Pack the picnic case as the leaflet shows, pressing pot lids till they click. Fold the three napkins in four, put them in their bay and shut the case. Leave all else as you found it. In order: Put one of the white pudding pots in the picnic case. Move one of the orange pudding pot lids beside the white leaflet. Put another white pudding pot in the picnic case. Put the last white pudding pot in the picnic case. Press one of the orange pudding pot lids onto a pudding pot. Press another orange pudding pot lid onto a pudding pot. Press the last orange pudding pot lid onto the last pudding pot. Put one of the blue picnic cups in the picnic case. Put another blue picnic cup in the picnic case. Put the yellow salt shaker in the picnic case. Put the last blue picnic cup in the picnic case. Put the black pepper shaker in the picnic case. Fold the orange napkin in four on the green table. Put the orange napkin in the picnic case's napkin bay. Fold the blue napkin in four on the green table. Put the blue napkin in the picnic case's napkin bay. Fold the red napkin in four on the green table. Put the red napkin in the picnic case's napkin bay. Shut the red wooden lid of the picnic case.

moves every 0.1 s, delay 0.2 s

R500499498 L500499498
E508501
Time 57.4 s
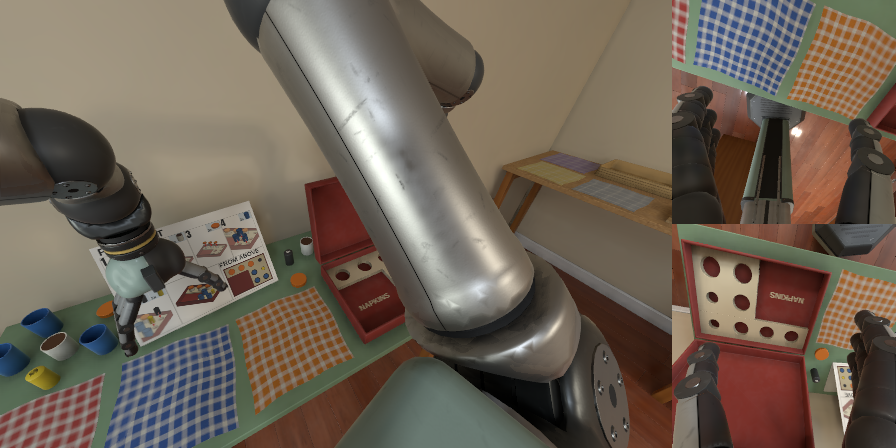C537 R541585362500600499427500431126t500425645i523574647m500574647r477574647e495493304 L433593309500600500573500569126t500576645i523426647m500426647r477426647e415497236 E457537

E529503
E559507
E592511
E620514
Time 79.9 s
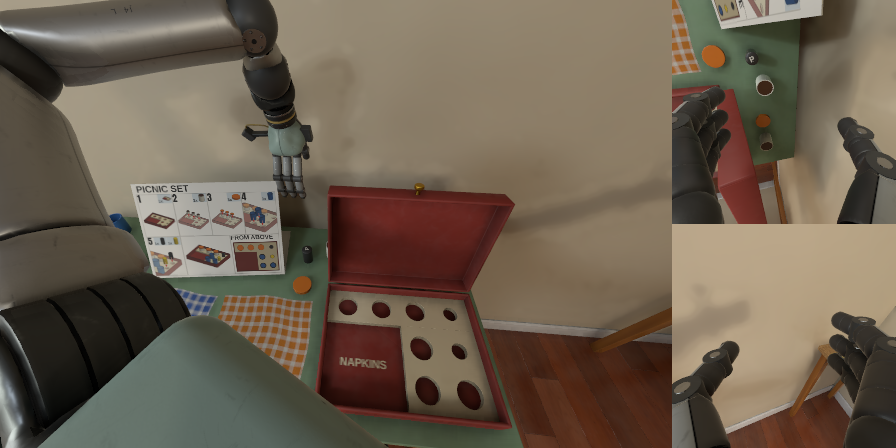C546 R732567316545510589585464462089t500445645i523553647m500553647r477553647e636577215 L479585375510597522517476596110t500564645i523437647m500437647r477437647e406517324 E532546

R442492526502476495500e504488498
R443499519501476498500e503487498
R445506512499477501500e503487498
R448511505497478503500e502487498
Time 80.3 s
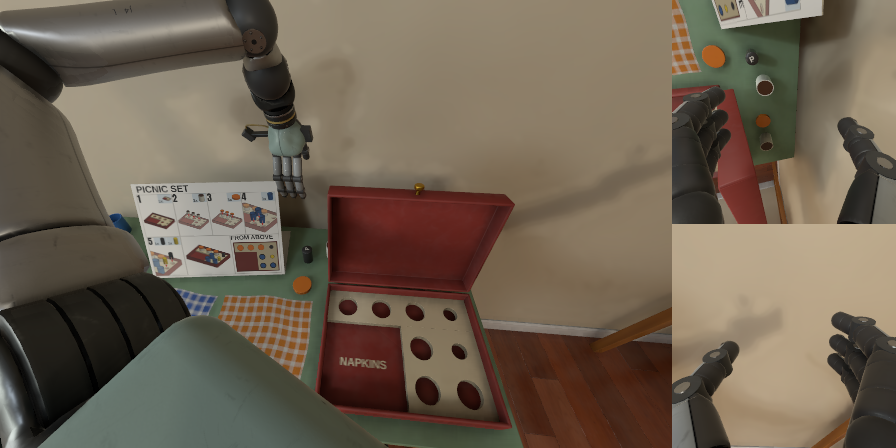C546 R705564329509506599589455494089t500445645i523553647m500553647r477553647e638573212 L479585375510597522517476596110t500564645i523437647m500437647r477437647e406517324 E532546

R450514499497478504500e503487499
R452516494496479506500e502488498
R456517489495481508500e502490497
R461518485494483509500e502490497
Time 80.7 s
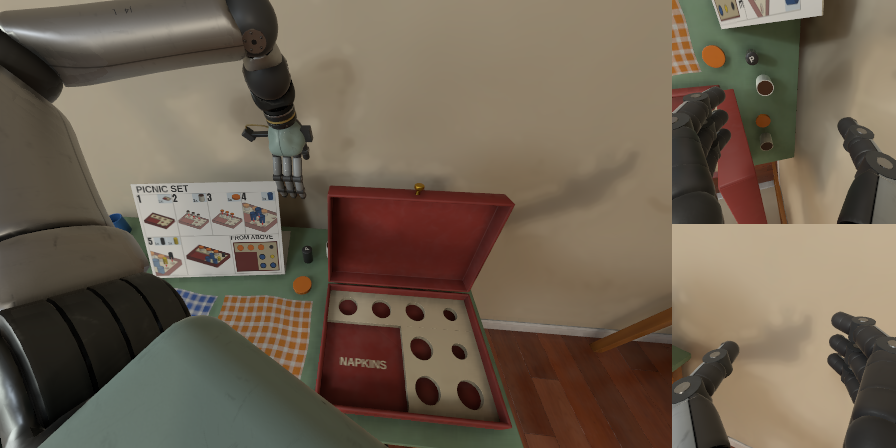C546 R683572329477511597588461526089t500445645i523553647m500553647r477553647e639569209 L479585375510597522517476596110t500564645i523437647m500437647r477437647e406517324 E532546

R464518482494484509500e502491498
R468516481494486510500e500494499
R471515480494487510500e501494499
R475513480494488510500e501492499
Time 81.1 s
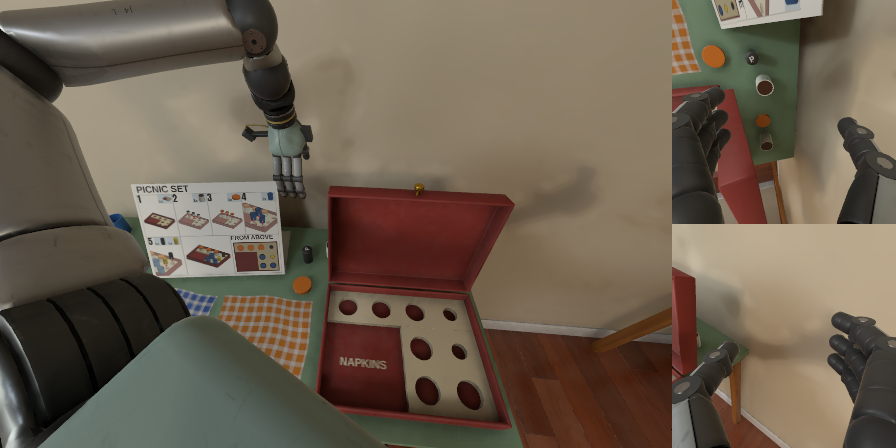C546 R666581322453515587584477549089t500445645i523553647m500553647r477553647e640567206 L479585375510597522517476596110t500564645i523437647m500437647r477437647e406517324 E532546

R478512479494490510500
R480511479494491509500
R483509481494492508500
R486507483495493508500e501494499
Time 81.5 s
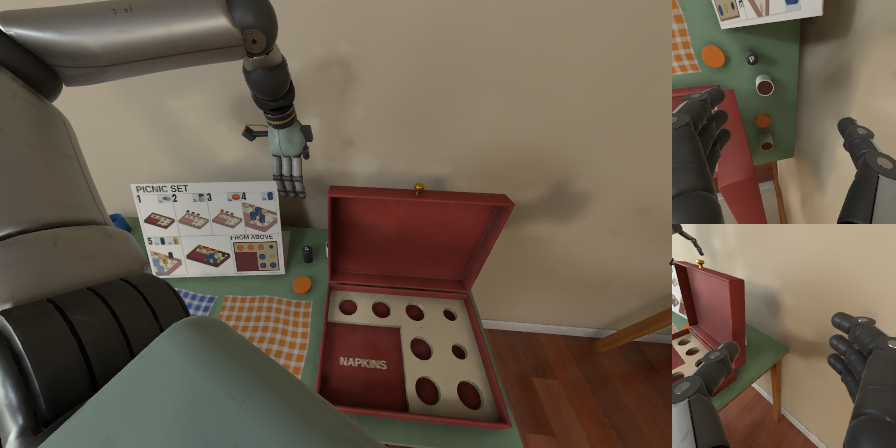C546 R657587312438514577577495563089t500445645i523553647m500553647r477553647e640565204 L479585375510597522517476596110t500564645i523437647m500437647r477437647e406517324 E532546

R487506484495494507500e500495498
R489505486496495506500e500496500
R491503488497496506500
R493502490498497504500
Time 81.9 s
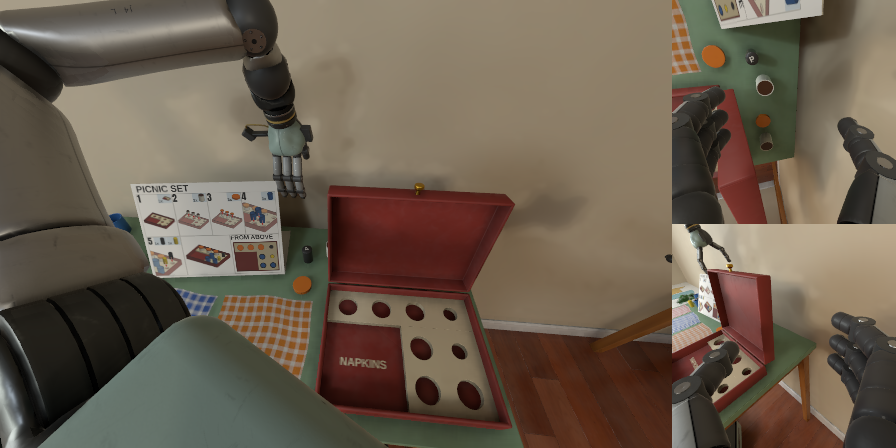C546 R652590305430512570571508570089t500445645i523553647m500553647r477553647e640563202 L479585375510597522517476596110t500564645i523437647m500437647r477437647e406517324 E532546

R495501493498498503500
R496501496
R497500498
hold
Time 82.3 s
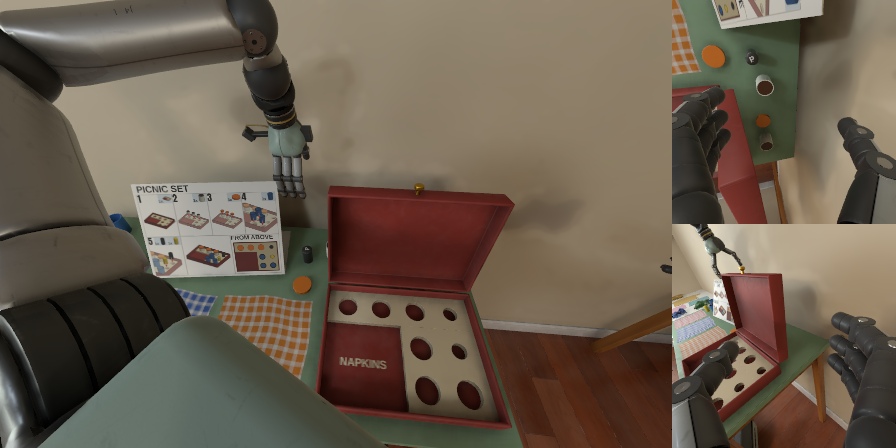C546 R650591302427511568569514572089t500445645i523553647m500553647r477553647e640563201 L479585375510597522517476596110t500564645i523437647m500437647r477437647e406517325 E532546

hold
R494499504500499500500
R489500509500498501500
R484502514500497501500
R480503518500497500500
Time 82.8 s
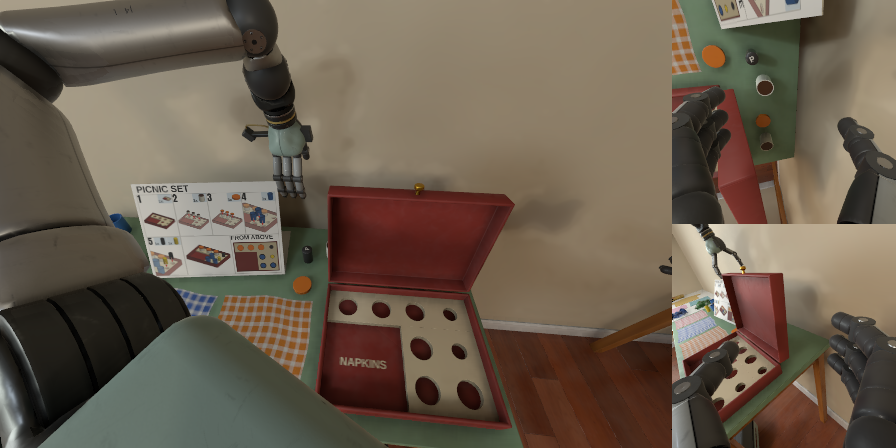C546 R649591304426511567568514572089t500445645i523553647m500553647r477553647e640564203 L479585375510597522517476596110t500564645i523437647m500437647r477437647e406517325 E532546

R476502523500496500500
R474502525500495501500
R473503525500495501500
R473504525500495501500
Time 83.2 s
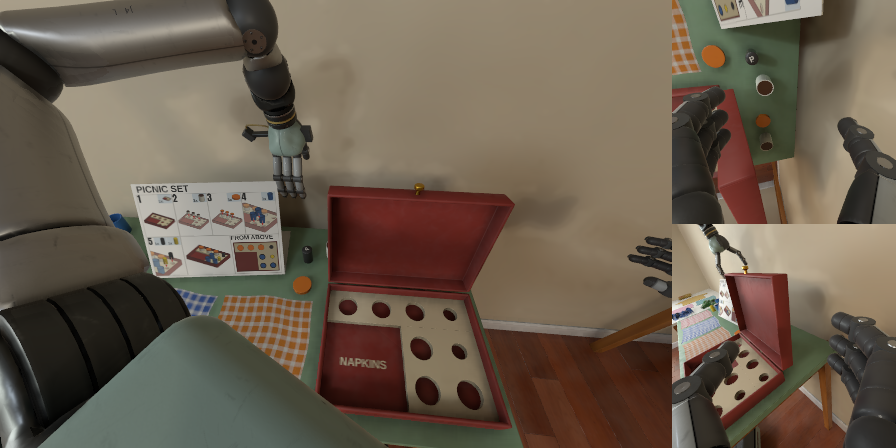C546 R640593313423510562563514576089t500445645i523553647m500553647r477553647e639566211 L479585375510597522517476596110t500564645i523437647m500437647r477437647e406517325 E532546

R473503525500495501500
R472503526500495501500
R472503525500495501500
R472502524501495501500
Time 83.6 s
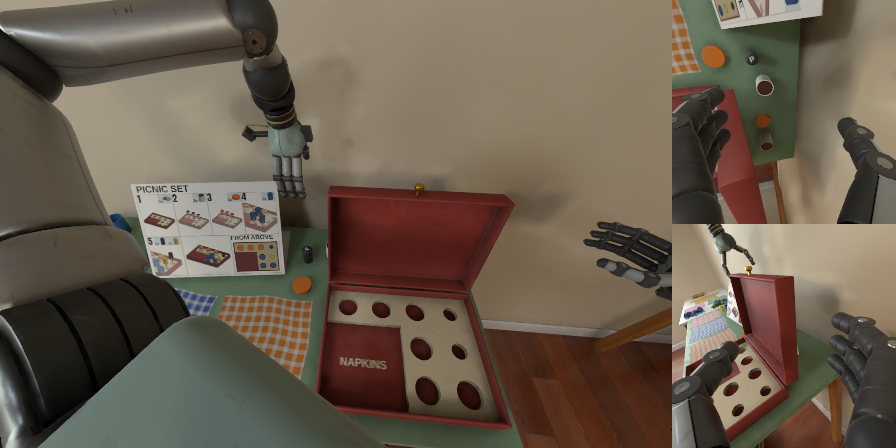C546 R628594324417509556556516581089t500445645i523553647m500553647r477553647e637568222 L479585375510597522517476596110t500564645i523437647m500437647r477437647e406517324 E532546

R470501523501494501500
R471501522500494501500
R474500519500495501500
R478501515500496501500
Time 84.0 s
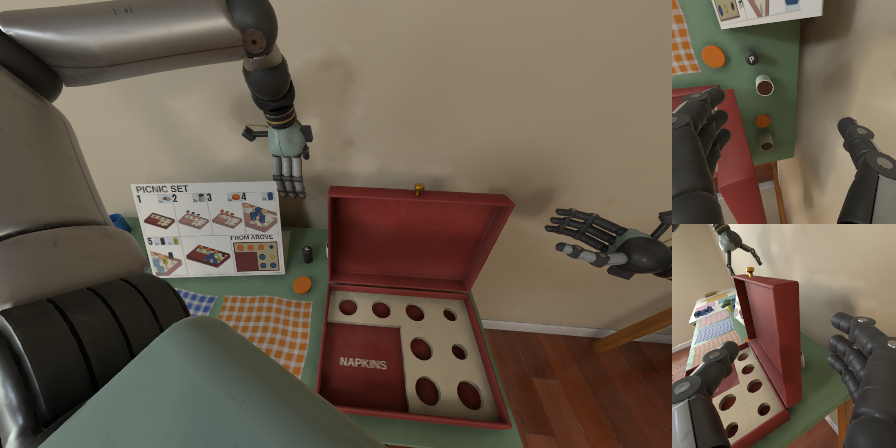C546 R616596334413507548549516586089t500445645i523553647m500553647r477553647e633568234 L479585375510597522517476596110t500564645i523437647m500437647r477437647e406517324 E532546

R483501511500496500500
R489499507
R494498502500499500500
R497500499
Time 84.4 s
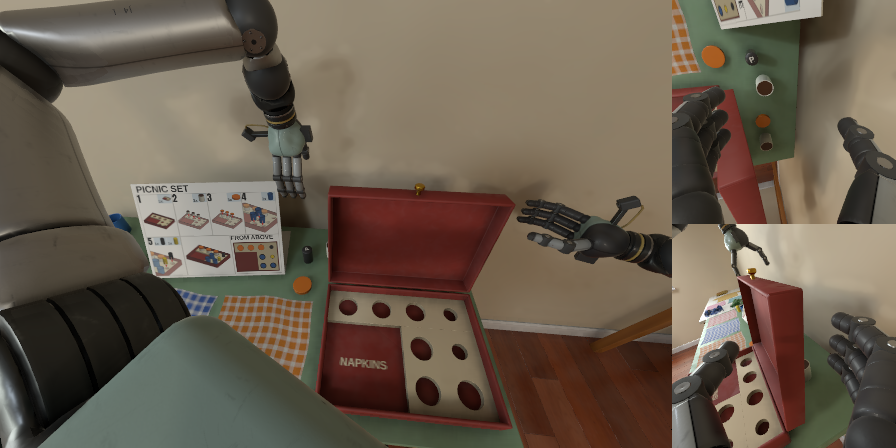C546 R607596341410506542543517589089t500445645i523553647m500553647r477553647e629567242 L479585375511597522517476596110t500564645i523437647m500437647r477437647e406517324 E532546

hold
hold
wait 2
R500499498
hold
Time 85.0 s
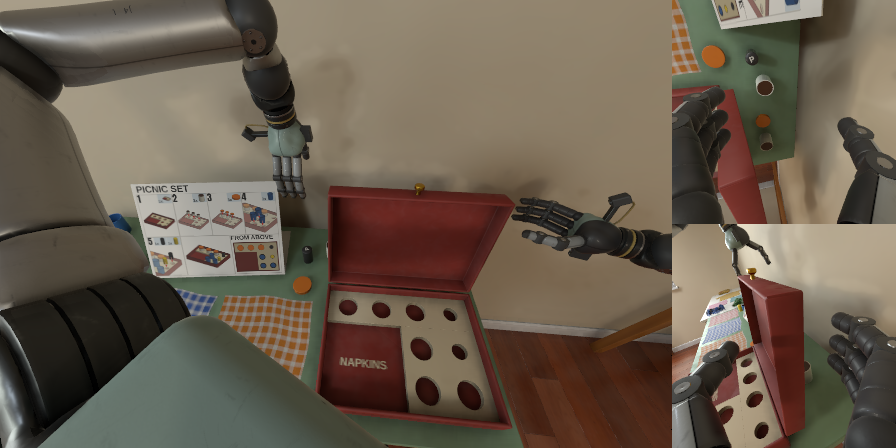C546 R607596342409506542542517589089t500445645i523553647m500553647r477553647e629567242 L479585375511597522517476596110t500564645i523437647m500437647r477437647e406517324 E532546

R500499498
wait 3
R494500502
R488500505
R484501507
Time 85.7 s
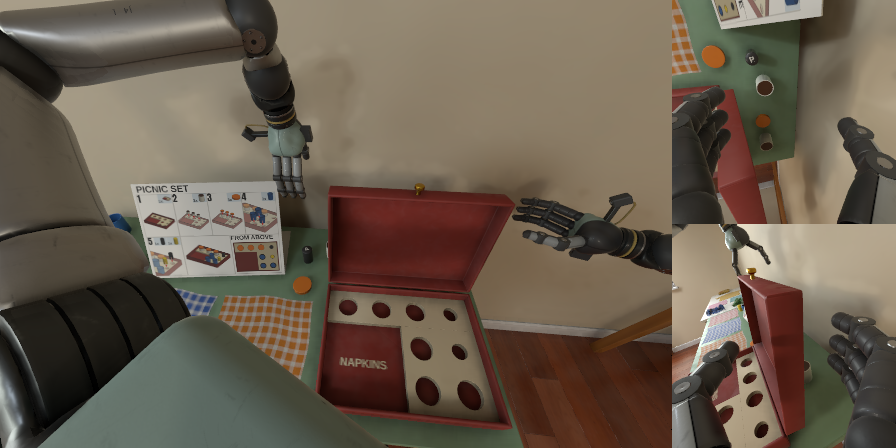C546 R606597342409506542542517589089t500445645i523553647m500553647r477553647e628567243 L479585375511597522517476596110t500564645i523437647m500437647r477437647e406517324 E532546

R482501509
R481500508
R480500505
R484499503
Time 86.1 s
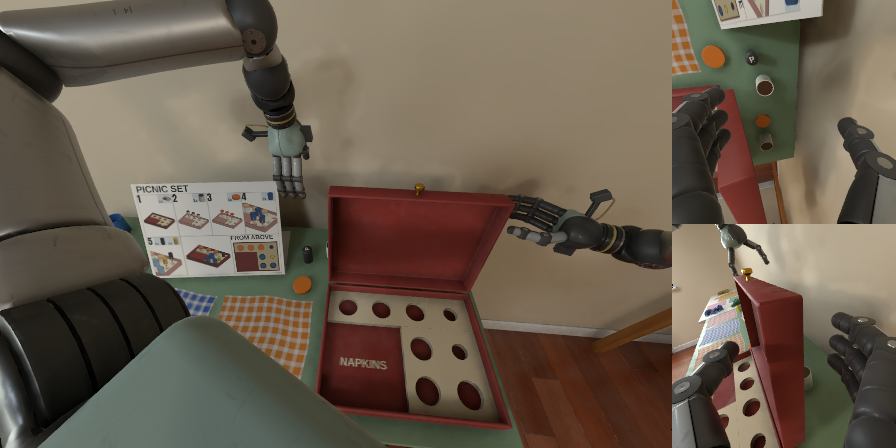C546 R599597346409506542542517589089t500445645i523553647m500553647r477553647e627570244 L479585375511597522517476596110t500564645i523437647m500437647r477437647e406517324 E532546

R488499501
R493499499
hold
hold
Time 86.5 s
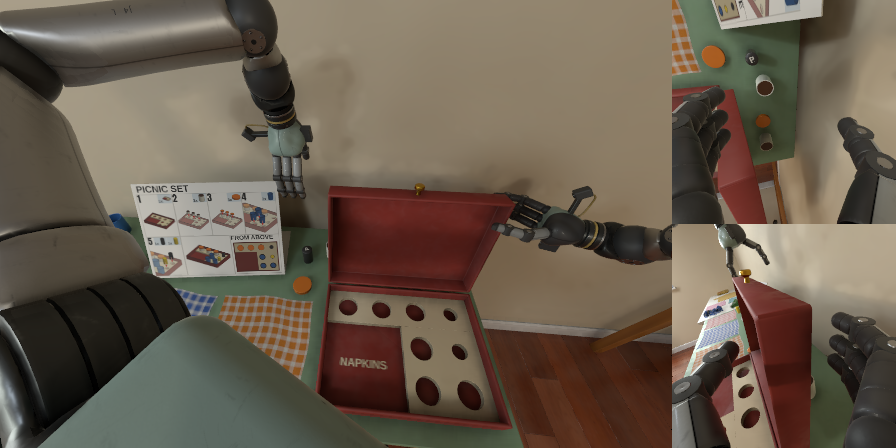C546 R593597348409506542542517589089t500445645i523553647m500553647r477553647e627573244 L479585375511597522517476596110t500564645i523437647m500437647r477437647e406517324 E532546

hold
Rt500503500i500497500m500497500r500497500
Rt500507500i500493500m500493500r500493500
Rt500510500i500490500m500490500r500490500
Rt500510500i500489500m500489500r500489500
Rt500508500i500488500m500488500r500488500
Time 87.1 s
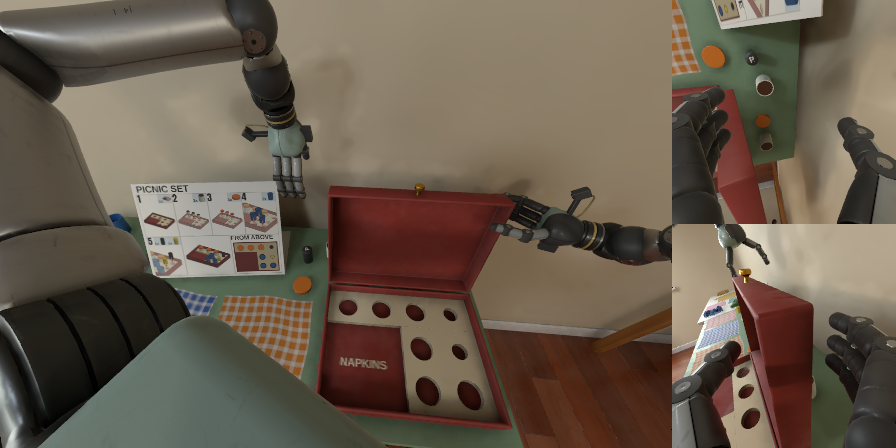C546 R593597348409506542542517589079t500450645i523547647m500547647r477547647e627573244 L479585375511597522517476596110t500564645i523437647m500437647r477437647e406517324 E532546

Rt500506500i500495500m500495500r500495500
Rt500506500i500495500m500495500r500495500
Rt500504500i500497500m500497500r500497500
Rt500504500
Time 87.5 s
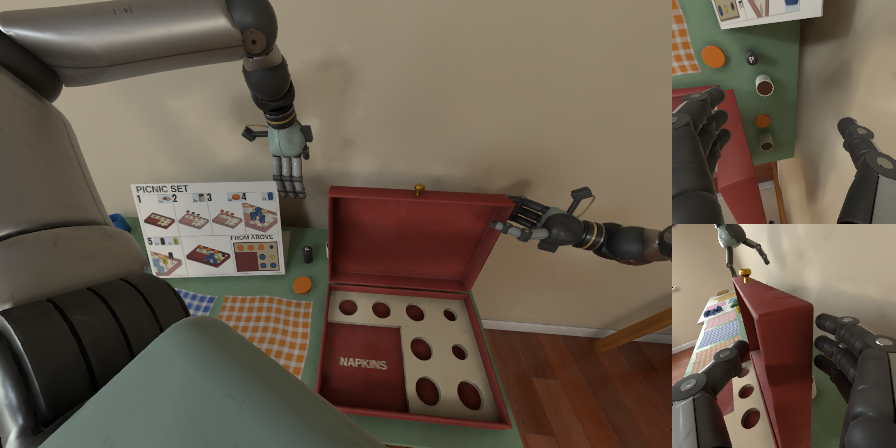C546 R593597348409506542542517589062t500458645i523538647m500538647r477538647e627573244 L479585375511597522517476596110t500564645i523437647m500437647r477437647e406517324 E532546

Rt500502500i500499500m500499500r500499500
Rt500505500i500497500m500497500r500497500
Rt500502500i500499500m500499500r500499500
Rt500503500i500498500m500498500r500498500
Rt500501500i500501500m500501500r500501500
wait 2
R498498496503500500500t500503500i500496500m500496500r500496500 Lt500496500i500503500m500503500r500503500
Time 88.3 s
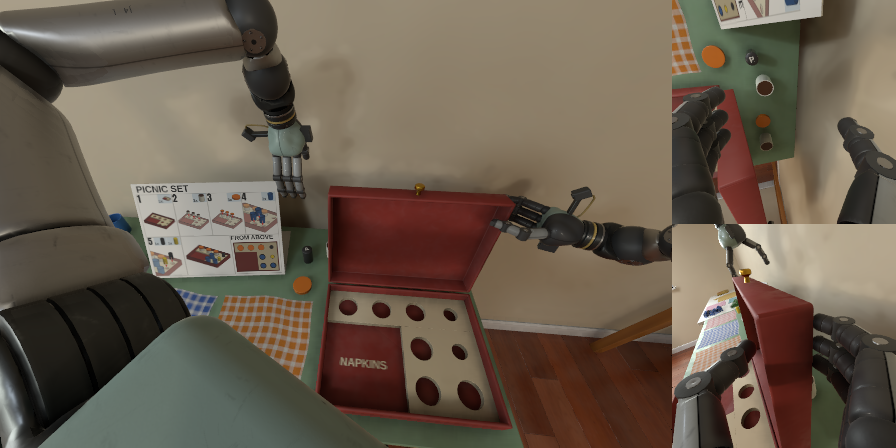C546 R593597348409506542542517589054t500463645i523535647m500535647r477535647e627573244 L479585375511597522517476596110t500564645i523437647m500437647r477437647e406517324 E532546

R497497492505500500500t500507500i500492500m500492500r500492500 Lt500493500i500506500m500506500r500506500
R498496487507500499500t500510500i500489500m500489500r500489500 Lt500490500i500509500m500509500r500509500
R497495482509500499500t500501500i500499500m500500499r500500499 Lt500490500i500511500m500511500r500511500
R497496478511500499500t500502499i500501499m500501499r500501499 Li500511500m500511500r500511500
